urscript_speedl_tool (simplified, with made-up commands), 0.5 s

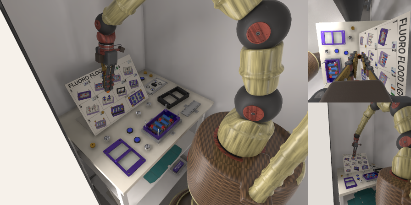R -224 515 716, -12 98 -13, -75 -1 66, 14. Base. Camera 775, 0 66 75, 100 0 0

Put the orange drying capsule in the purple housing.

speedl(in_tool([-0.099, -0.218, 0.113, 0.00, 0.00, 0.00]), a=5)
rq_move(237)
set_base([0.000, 0.000, 0.000])
